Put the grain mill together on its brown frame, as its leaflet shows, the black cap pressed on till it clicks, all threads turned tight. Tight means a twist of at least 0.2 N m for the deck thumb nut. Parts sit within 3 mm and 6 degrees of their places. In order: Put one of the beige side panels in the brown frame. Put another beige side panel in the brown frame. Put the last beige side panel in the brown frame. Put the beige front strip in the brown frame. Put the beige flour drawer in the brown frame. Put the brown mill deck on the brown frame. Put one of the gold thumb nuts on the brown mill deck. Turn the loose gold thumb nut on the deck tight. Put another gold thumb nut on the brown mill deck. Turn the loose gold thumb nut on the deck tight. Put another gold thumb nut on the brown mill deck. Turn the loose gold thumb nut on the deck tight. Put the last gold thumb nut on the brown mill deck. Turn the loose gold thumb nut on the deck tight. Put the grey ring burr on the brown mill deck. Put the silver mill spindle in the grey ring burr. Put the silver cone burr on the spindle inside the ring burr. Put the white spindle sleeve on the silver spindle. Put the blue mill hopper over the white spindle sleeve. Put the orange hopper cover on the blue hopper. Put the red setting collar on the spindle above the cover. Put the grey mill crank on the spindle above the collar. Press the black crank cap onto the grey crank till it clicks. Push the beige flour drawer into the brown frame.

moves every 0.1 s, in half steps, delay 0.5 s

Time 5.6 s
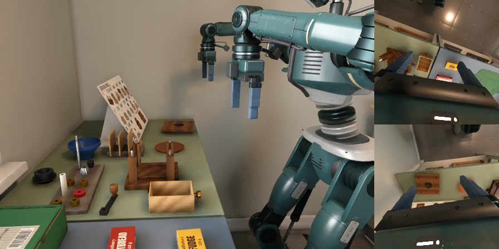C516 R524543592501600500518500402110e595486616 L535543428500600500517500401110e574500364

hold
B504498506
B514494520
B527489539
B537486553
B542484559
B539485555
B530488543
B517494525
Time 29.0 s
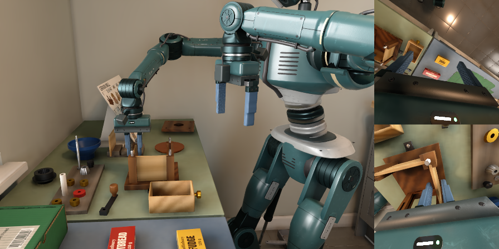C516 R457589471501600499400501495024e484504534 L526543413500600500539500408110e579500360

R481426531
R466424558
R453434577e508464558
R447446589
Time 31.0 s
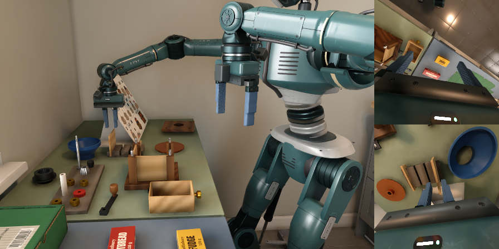C516 R424583526501600499400501496024e488506560 L526543413500600500539500408110e579500360

R502548499
R499538498
R500522500
hold
hold
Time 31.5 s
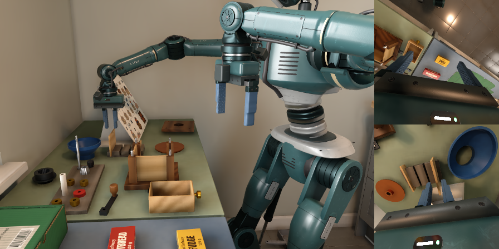C516 R424587526501600499400501496024e487508559 L526543413500600500539500408110e579500360

hold
R500500500500500500476
hold
hold
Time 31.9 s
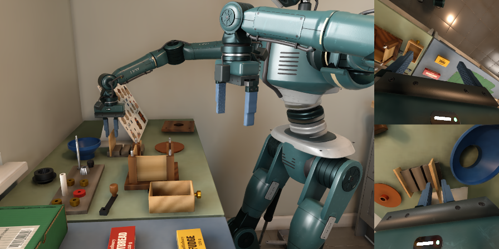C516 R424592526501600499400501496024e487511558 L526543413500600500539500408110e579500360

hold
hold
hold
R500490500e501488502
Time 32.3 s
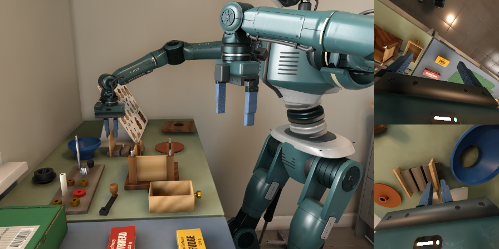C516 R424592526500600499400500496007e487510558 L526543413500600500539500408110e579500360

R500474500e504476505
R500460500e502474509
R500456500
R511450492500488500500
R530434473500468500500
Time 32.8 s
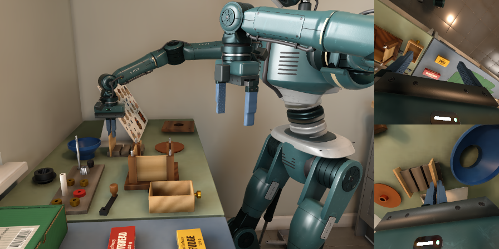C516 R424592526500600499400500496005e487510558 L526543413500600500539500408110e579500360

R556432454500446500500
R578440435500424500500
R591452425500412500500
R593456421500408500500
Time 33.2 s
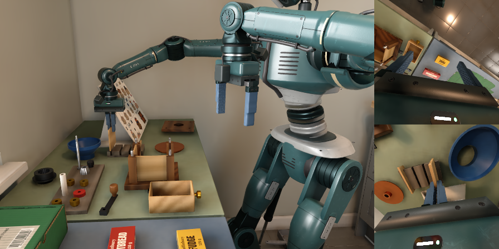C516 R425584526500600499400500496005e488504560 L526543413500600500539500408110e579500360

R593458421502408499500
R594458418502406499500e497470480
R592464422502408499500
R587472426500414500500
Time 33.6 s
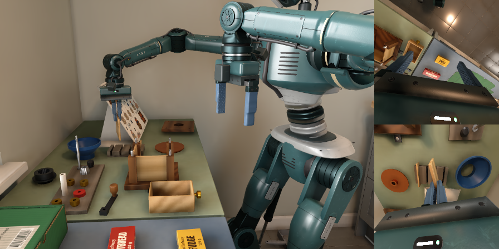C516 R437570515500600499412499452005e490496566 L526543413500600500539500408110e579500360

R569490442499432498500
R544512462499458498500
R521522482499480498500
R507514492500492500500
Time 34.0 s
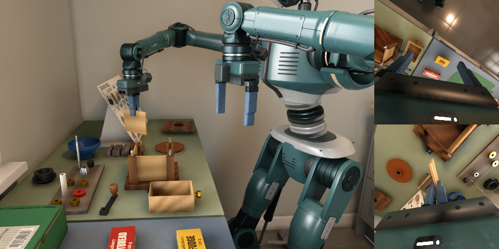C516 R457561498500600499462499407005e490491563 L526543413500600500539500408110e579500360

hold
hold
hold
R498504501
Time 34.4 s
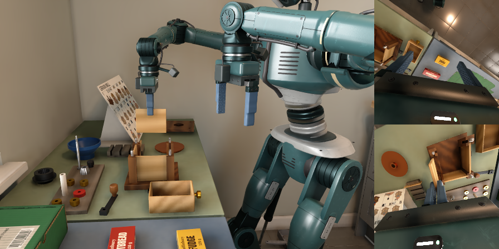C516 R470561487500600499504499400004e489491558 L526543413500600500539500408110e579500360

R497508502
R498518501
R498526501
R500530500
R500526500
